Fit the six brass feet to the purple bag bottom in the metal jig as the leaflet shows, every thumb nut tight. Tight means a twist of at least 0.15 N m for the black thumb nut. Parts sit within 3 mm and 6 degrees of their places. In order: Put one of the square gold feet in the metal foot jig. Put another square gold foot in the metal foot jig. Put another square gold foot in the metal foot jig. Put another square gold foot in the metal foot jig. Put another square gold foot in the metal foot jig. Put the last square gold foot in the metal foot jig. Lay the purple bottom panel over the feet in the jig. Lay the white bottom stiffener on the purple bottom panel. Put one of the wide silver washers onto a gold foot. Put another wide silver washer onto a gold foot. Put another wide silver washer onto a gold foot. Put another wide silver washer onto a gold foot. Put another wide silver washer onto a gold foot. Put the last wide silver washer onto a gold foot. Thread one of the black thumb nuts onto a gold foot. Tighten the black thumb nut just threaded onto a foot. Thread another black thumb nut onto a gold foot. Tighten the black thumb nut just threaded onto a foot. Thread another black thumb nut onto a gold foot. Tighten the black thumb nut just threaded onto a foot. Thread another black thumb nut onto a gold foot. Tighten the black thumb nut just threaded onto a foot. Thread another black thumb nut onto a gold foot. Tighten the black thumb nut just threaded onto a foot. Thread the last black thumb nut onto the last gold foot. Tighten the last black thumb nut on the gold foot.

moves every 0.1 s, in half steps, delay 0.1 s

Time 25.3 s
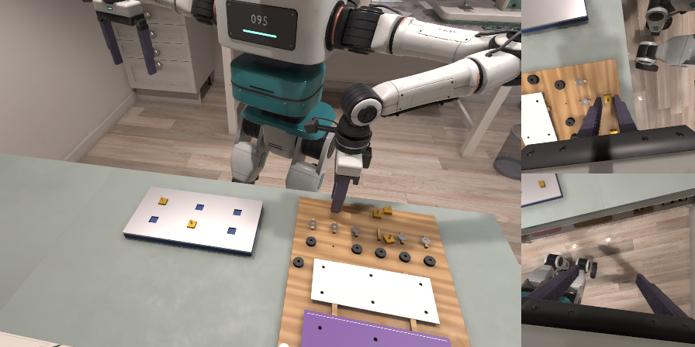C542 R410591464500600500414500551128e388550531 L547638374500600500520500598028e619554390

L500514500
L500506500
hold
L500500500498500500472
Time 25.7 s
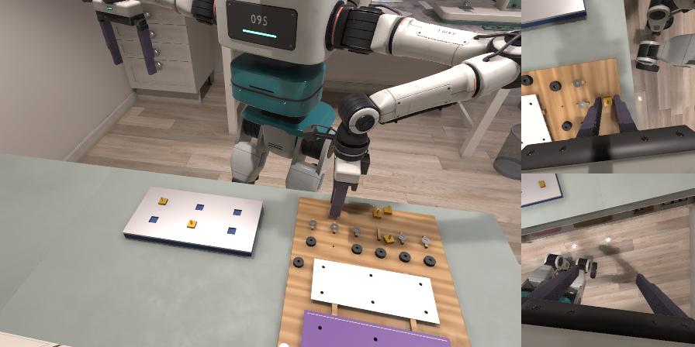C542 R410591464500600500414500551128e388550531 L548641374500600500520500598028e618555390

hold
L500500500500500500500
hold
hold
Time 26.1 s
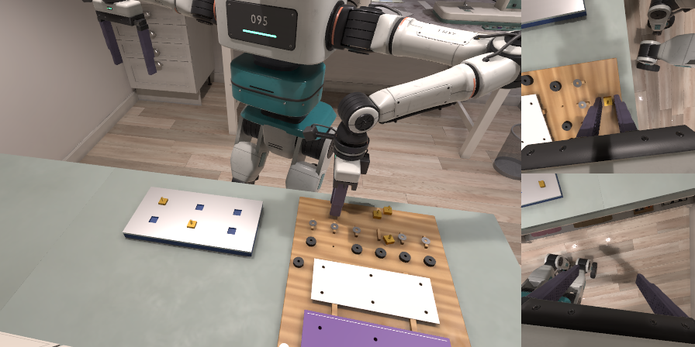C542 R410591464500600500414500551128e388550531 L548641374500600500520500598017e618555390

hold
L500496500
L500482500
L496466499
